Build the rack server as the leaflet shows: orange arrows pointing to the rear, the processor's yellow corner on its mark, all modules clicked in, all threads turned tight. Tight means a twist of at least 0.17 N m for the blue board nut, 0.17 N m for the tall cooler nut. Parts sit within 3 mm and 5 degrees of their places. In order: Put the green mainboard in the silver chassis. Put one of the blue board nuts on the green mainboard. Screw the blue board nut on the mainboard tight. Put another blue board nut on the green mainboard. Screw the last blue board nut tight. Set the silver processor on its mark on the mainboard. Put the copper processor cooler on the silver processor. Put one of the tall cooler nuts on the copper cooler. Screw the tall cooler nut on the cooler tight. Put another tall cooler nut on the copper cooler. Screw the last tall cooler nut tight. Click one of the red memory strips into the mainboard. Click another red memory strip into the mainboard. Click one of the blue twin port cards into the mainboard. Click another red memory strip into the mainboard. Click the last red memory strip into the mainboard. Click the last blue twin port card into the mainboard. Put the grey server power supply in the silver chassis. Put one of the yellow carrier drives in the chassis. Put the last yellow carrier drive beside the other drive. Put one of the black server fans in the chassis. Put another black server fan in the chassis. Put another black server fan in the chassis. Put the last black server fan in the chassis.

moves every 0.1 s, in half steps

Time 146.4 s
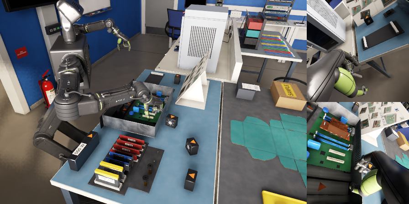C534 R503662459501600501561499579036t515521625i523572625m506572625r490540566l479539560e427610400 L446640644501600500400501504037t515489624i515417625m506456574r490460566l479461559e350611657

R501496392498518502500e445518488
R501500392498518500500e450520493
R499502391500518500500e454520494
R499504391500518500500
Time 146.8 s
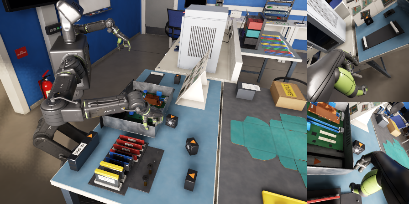C534 R503662435501600501572499570036t515521625i523572625m506572625r490540566l479539560e416614398 L446640644501600500400501504037t515489624i515417625m506456574r490460566l479461559e350612657

R501510394500518500500
R501514394500518500500
R501516394498518500500
R499516393498518502500
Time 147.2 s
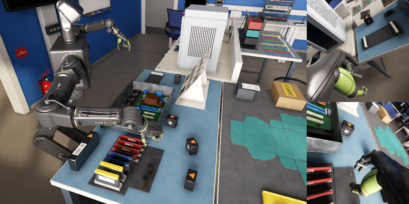C534 R503666412501600500581499559036t515521625i523572625m506572625r490540566l479539560e411616397 L446640644501600500400501504037t515489624i515417625m506456574r490460566l479461559e350612657

R501514396500518500500
R501514404500516500500
R500512416498514500500e512502501
R501508439498512500500e508506502
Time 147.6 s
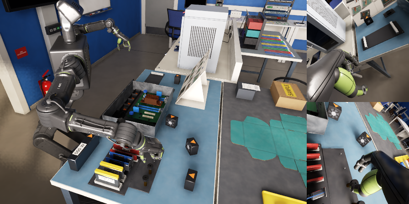C534 R503669392501600501587498549036t515521625i523572625m506572625r490540566l479539560e412615398 L446640644501600501400501504037t515489624i515417625m506456574r490460566l479461559e350612657

R500504463
R500502484
hold
R502498502
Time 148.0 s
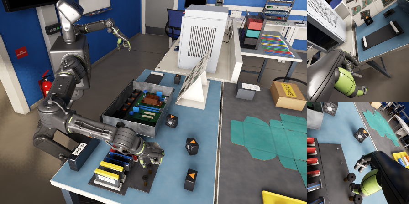C534 R503670388502600500588499548036t515521625i523572625m506572625r490540566l479539560e413616398 L446640644501600501400501504037t515489624i515417625m506456574r490460566l479461559e350612657

R502498502500502500500
hold
hold
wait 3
R501498504
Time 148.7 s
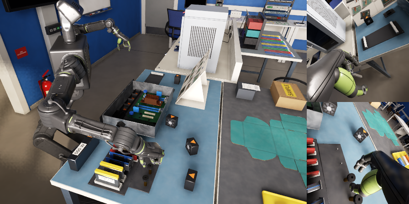C534 R503670388502600500588498547036t515521625i523572625m506572625r490540566l479539560e413616398 L446640644501600501400501504037t515489624i515417625m506456574r490460566l479461559e350612657

hold
hold
hold
R500504500
R500510500
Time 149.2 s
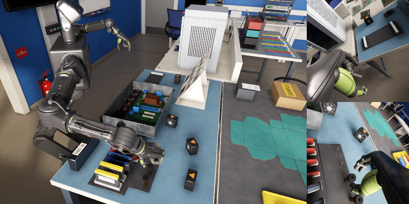C534 R503670388501600500588499547036t515521625i523572625m506572625r490540566l479539560e413616398 L446640644501600501400501504037t515489624i515417625m506456574r490460566l479461559e350612657

R500516502
R500520502
R500520500
R500514500
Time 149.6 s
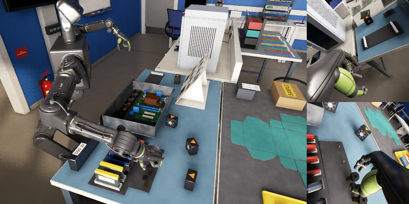C534 R504675388502600501588498547036t515521625i523572625m506572625r490540566l479539560e413616398 L446640644501600501400501504037t515489624i515417625m506456574r490460566l479461559e350612657

hold
R500500502
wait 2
Rt500506500i500495500m500495500
hold
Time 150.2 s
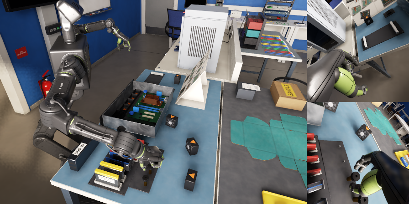C534 R503675389501600501588498547034t515522625i523571625m506571625r490540566l479539560e413616398 L446640644501600501400501504037t515489624i515417625m506456574r490460566l479461559e350612657

Rm500495500
Rt500505500i500495500m500495500
Rt500504500i500495500m500495500
Rt500505500i500495500m500495500
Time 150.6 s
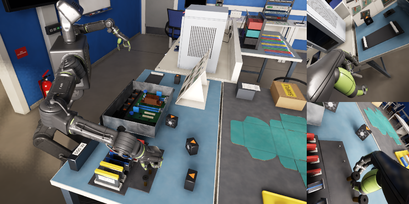C534 R503675389502600501588498547021t515529625i523565625m506565625r490540566l479539560e413616398 L446640644501600501400501504037t515489624i515417625m506456574r490460566l479461559e350612657

Rt500500499i500495500m500495500
Rt500504498i500499499m500499499
Rt501511497i499496499m500497498r500500498l500500498
Rt502519495i499495498m500495497r500500497
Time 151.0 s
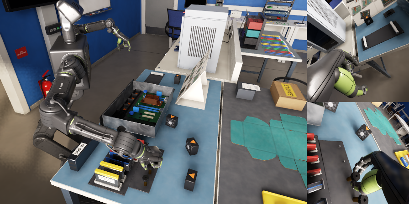C534 R503675389502600501588498547019t515529624i524563625m506563625r490540565l479539559e413616398 L446640644501600501400501504037t515489624i515417625m506456574r490460566l479461559e350612657

Ri499493498m500493497l501500497
Ri499491497m499492497r500500497
Rr500500497l501500498
Rl500500498
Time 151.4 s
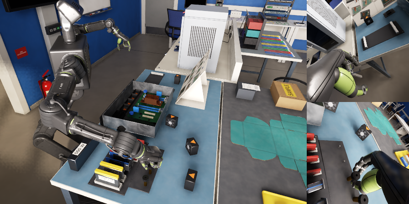C534 R503675389502600501588498547017t515531624i524563625m506563625r490540562l480539556e413616398 L446640644501600501400501504037t515489624i515417625m506456574r490460566l479461559e350612657

Rr500500497l500500498
hold
R500496500t501516495r500501497l500500498
R500488502
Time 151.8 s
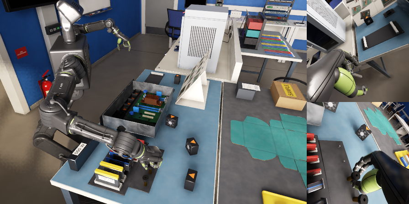C534 R503675388502600501588498547017t515531624i524563625m506563625r491541558l479540554e413616398 L446640644501600501400501504037t515489624i515417625m506456574r490460566l479461559e350612657

R501480504500498500500
R503472515500492502500r499501498l500501498
R505466532500486500500
R506464557500476500500
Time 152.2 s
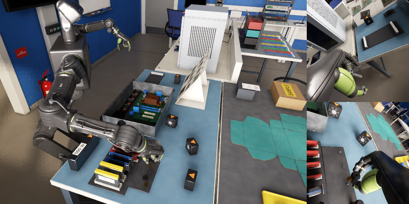C534 R504669393501600501584498554017t515531624i524563625m506563625r490541556l478540552e414615398 L446640644501600501400501504037t515489624i515417625m506456574r490460566l479461559e350612657

R508464575500466500500r500502499l500501499
R511464590500460500500
R511466597500456500500
R511466601500454502500
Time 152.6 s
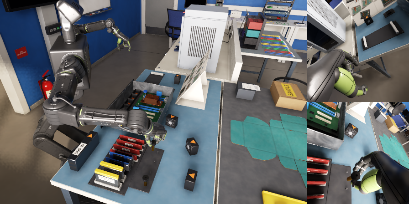C534 R506662413501600500563499577017t515531624i524563625m506563625r490543556l478541551e418613398 L446640644501600501400501504037t515489624i515417625m506456574r490460566l479461559e350612657

R511464601500454500500
R511466599500456500500
R512468601502456500500
R512472603502454500500
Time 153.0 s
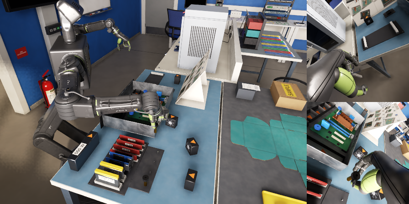C534 R508655435501600501534499594017t515531624i524563625m506563625r490543556l478541551e428610401 L446640644501600501400501504037t515489624i515417625m506456574r490460566l479461559e350612657

R511478601500454500500
R510486603500454500500e567472531
R512492605502454500500e568472535
R512496603502454500500e571476542
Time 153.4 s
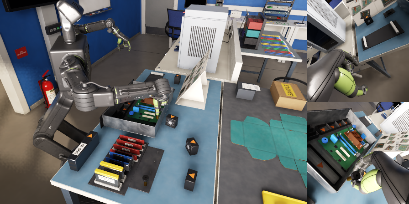C534 R511652457501600501499499600017t515531624i524563625m506563625r490543556l478541551e443604407 L446640644501600501400501504037t515489624i515417625m506456574r490460566l479461559e350612657

R510500605500452500500e577480552
R510500605500452500500e577482560
R510502605500454500500e575484568
R510502603502454500500
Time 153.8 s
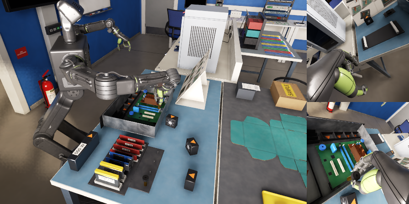C534 R513653480500600501463499593017t515531624i524563625m506563625r490543556l478541551e459600420 L447641645501600500400501504037t515489624i515417625m506456574r490460566l479461559e350612657

R510504603502454498500
R508506602500454498500
R509506600500454500500e562496602
R508504594500456500500
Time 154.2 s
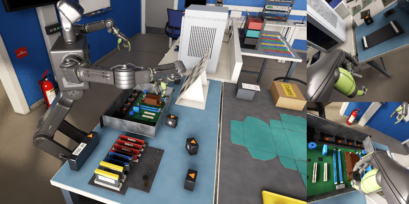C534 R515655503499600501433499574017t515531624i524563625m506563625r490543556l478541551e474600440 L447641645501600500400501504037t515489624i515417625m506456574r490460566l479461559e350612657

R506504583500460498500
R505508562500470498500
R502510537500482500500
R499520514502492500500
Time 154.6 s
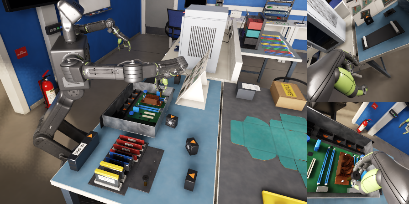C534 R517657515499600501420499560017t515531624i524563625m506563625r490543556l478541551e481602457 L447641645501600500400501504037t515489624i515417625m506456574r490460566l479461559e350612656

R500528502
R499526496
R498520498
R498510498
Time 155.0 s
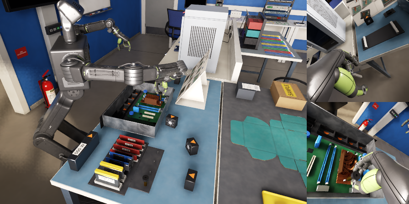C534 R517663515499600502420498560017t515531624i524563625m506563625r490543556l478541551e481605458 L447641645501600500400501504037t515489624i515417625m506456574r490460566l479461559e350612656

Rt500515495i498491497m501493497
R498498498
hold
hold
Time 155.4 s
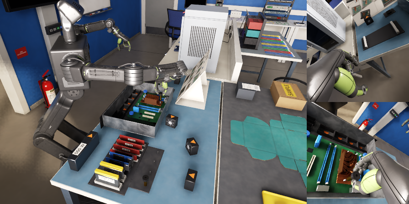C534 R517663515499600502420498560017t514531624i523563625m507563625r490543556l478541551e482605458 L447641645501600500400501504037t515489624i515417625m506456574r490460566l479461559e350612656

hold
R499498496
R497498493
hold
hold
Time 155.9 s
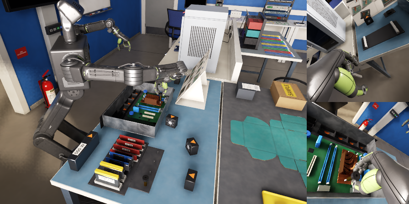C534 R517663515499600502420498560017t514531624i523563625m507563625r490543556l478541551e481605457 L447641645501600500400501504037t515489624i515417625m506456574r490460566l479461559e350612656

hold
R498500500t502516495
R498504500503500503500
R500510498505500503500e503504507
R501514496505498503500
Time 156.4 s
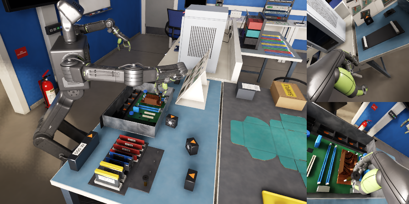C534 R517664515498600504420496560017t514531624i523563625m507563625r490543556l478541551e482606458 L447641645501600500400501504037t515489624i515417625m506456574r490460566l479461559e350612656

R498516498503498503500
R498516498502502502500
R498514498500508500500
R499516496500516500500
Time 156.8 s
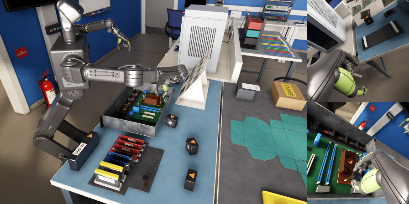C534 R517666515497600506421494561017t514531624i523563625m507563625r490543556l478541551e482607458 L446641645501600500400501504037t515489624i515417625m506456574r490460566l479461559e350612656

R499518494500534500500
R497518493500552500500
R498514491500568500500t504515496i499492498m499491497e472492424
R497504495500578500500e466480423
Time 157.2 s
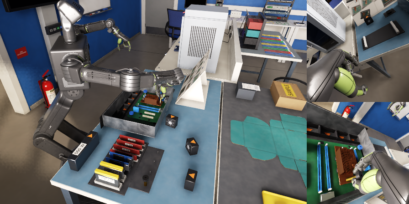C534 R517669515499600506448494585010t515535623i522558624m507563625r490543556l478541551e478607446 L447641645501600500400501504037t515489624i515417625m506456574r490460566l479461559e350612657

R497496497500584500500i500497500m499490497
R494494499502584500500e462468438
R496496499502580498500t499511497i500496499m499489496
R498498500500576498500
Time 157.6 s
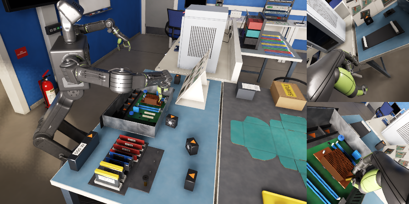C534 R516668515502600505507494600010t517535623i523558624m506562625r490543556l478541551e470600433 L446641645501600500400501504037t515489624i515417625m506456574r490460566l479461559e350612656

R498498500500566500500e484432499
R498496500502556500500t499512496
R500496500502548498500
R498496500500538500500e496426544
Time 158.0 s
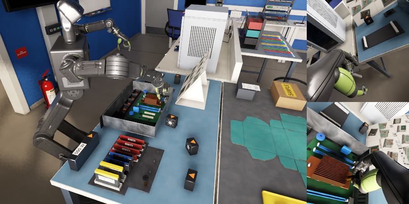C534 R516669515505600504548494587009t517535623i523557624m505562625r490543556l478541551e468584437 L447641645501600500400501504037t515489624i515417625m506456574r490460566l479461559e350612657

R497496497500528500500t497509497i500499499e498462526
R498498498502516500500t497508498m500491496
Rt497507498i500501500
R501500496
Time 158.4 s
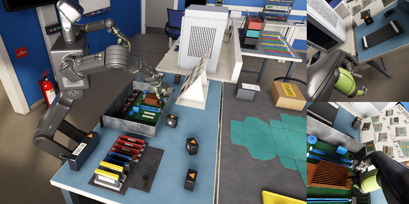C534 R516668515505600504559494580010t516535624i523557624m505562625r490543556l478541551e467579440 L447641645501600500400501504037t515489624i515417625m506456574r490460566l479461559e350612657

hold
Rt499506498m500493497
Rt500502499m500498499
Rt500499500i500501500m500501500
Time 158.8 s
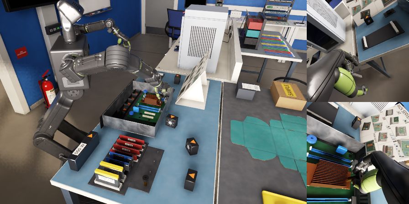C534 R516668515505600504559494580011t515534624i523558624m505563625r490543556l478541551e467579440 L447641645501600500400501504037t515489624i515417625m506456574r490460566l479461559e350612657

Rt500497500i500503500m500503500
Rt500495500i500505500m500505500
Rt500486500i500513501m500513500r500498504l500500503
Ri501512501m500510500l500499503
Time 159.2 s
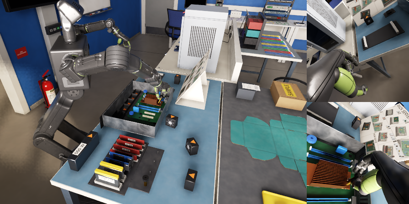C534 R516669515505600504559494580023t515528624i523564624m505569625r490543556l478541551e467579440 L447641645501600500400501504037t515489624i515417625m506456574r490460566l479461559e350612657

Ri500510501m501506500r500498507l501498506
Rm501500500r500500504l500499503
Rt500499501r500500503
R498498498498500500500r500500502l500500502
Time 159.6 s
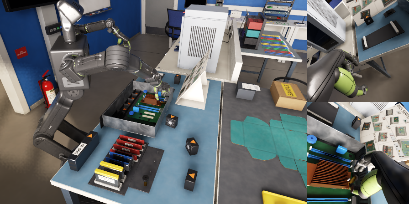C534 R516669515505600504559494580040t515519624i523573625m506574625r490541562l478540556e467579440 L447641645501600500400501504037t515489624i515417625m506456574r490460566l479461559e350612657

R507498497498494502500r500500502
R513498499497486503500r500500502e508518500
R516498501497482505500r500500502l501500502e511544486
R516498500497482505500e511560478
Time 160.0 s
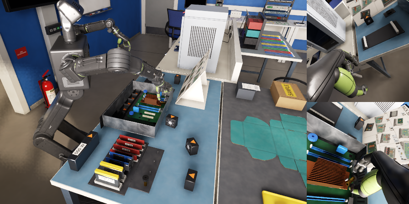C534 R519668515502600502552497585040t515519625i523574625m506574625r490541565l478540558e469583439 L446641645501600500400501504037t515489624i515417625m506456574r490460566l479461559e350612657

R511498496497488503500r500499501
hold
hold
hold
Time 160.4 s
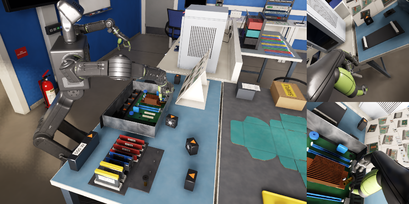C534 R520668515501600501548499588040t515519625i523574625m506574625r490540566l479540559e470588437 L447641645501600500400501504037t515489624i515417625m506456574r490460566l479461559e350612656

hold
R498498498
Lt500501501i500499501m500500501
Lt500506501i502493501m499499512
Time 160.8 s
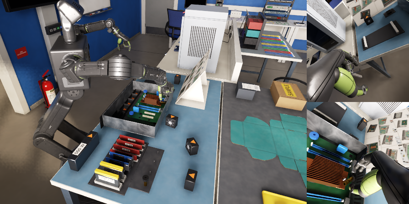C534 R520668515501600501548499588040t515519625i523574625m506574625r490540566l479540559e470588437 L447641645501600500400501504038t515490624i515416626m506457575r490460566l479461559e350612657

Lt500514501i505486501m498486535
Lt500519499i506481499m499463547
Lt500517498i506486499m501442538
Li504491498m502457518
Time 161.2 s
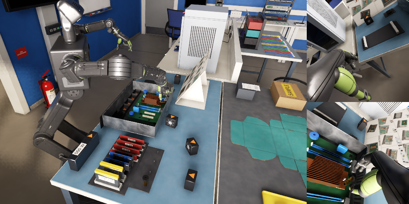C534 R520668515501600501548499588040t515519625i523574625m506574625r490540566l479540559e470588437 L447641645501600500400501504090t515510624i522396625m505413626r490460566l479461559e350612657

Lm502470503
hold
hold
R498492498t500501500 L505500487500504500500t500489501i501511500m500510499
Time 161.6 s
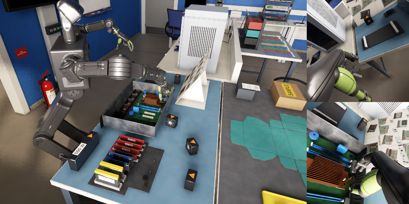C534 R520668515501600501548499588040t515519625i523574625m506574625r490540566l479540559e470588437 L447641645501600500400501505096t515512623i523397625m507395626r490460566l479461559e350612657

R498484498e496506491 L512502472500508500500
R498470498e493508484 L525506452502514500500t500486501m500511500
R497460495e491504484 L535508434502520498500t500488500i500509499m500512500
R491454484500504500500e483502474 L542510419500524498500t500488500i500512500m500512500
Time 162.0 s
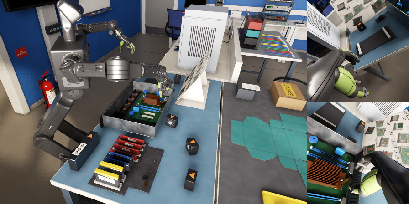C534 R520661514501600501548499588039t515520625i523574625m506574625r490540566l479540559e468589434 L453643633501600501401501517068t515495625i524412625m507411625r490460566l479461559e357611659

R485456468500508500500e472506459 L546512412500528498500t500488500i500513500m500512500
R473462445500512500500e459510444 L547512408502528498500t500489500i500512500m500512500
R463468426500518500500 L547512406502528498500t500490500i500512500m500512500
R458472413502522500500e431524423 L547512406501528496500t500491500i500512500m500512500
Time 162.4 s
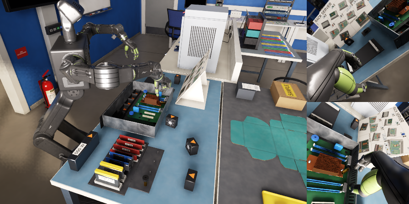C534 R514654502501600500558499582039t515520625i523574625m506574625r490540566l479540559e459591422 L464646613502600502407501538040t515482625i524428625m507426625r490460566l479461559e375609663

R453474406502524502500e421534423 L547514408501530496500t500491500i500505500m500510500
R454476404500524502500 L548512410500530498500t500491500i500505500m500505500
R454476404498524500500 L548514410500528498500t500496500m500503500
R455476406500524500500 L548514412501528496500i500501500
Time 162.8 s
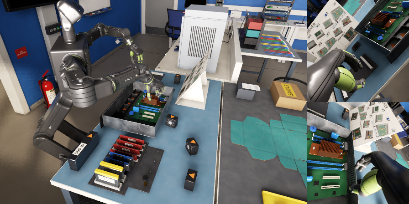C534 R504649481502600501572498569039t515520625i523574625m506574625r490540566l479540559e440599406 L475649593504600502418502557025t515473625i524434625m507434625r490460566l479461559e398608661

R453476406500524502500 L548514412501528496500t500496499i500502499m500504499e599498469
R453474406498522502500 L546514412500528498500t500499500i500501500m500501500e594496465
R455474406498522502500 L548512410498528498500t500495499i500503500m500502499
R458476413500522502500 L548512412499528496500t500500501i500500501m500499500
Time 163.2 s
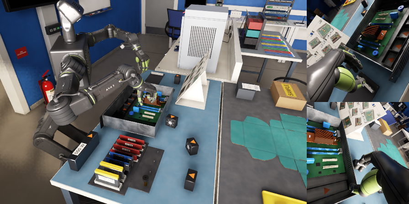C534 R495644460502600501583498555039t515520625i523574625m506574625r490540566l479540559e421614399 L486653573506600501432503574020t515471624i524436625m507436625r490460566l479461559e419609653

R461480424500520502500 L548512412499528496500t500501500
R471484446498514502500 L548512412500528498500t500502500i500499500
R483488467498508500500 L548514414500528498500e576508433
R491492486 L548514414499530496500e569508429
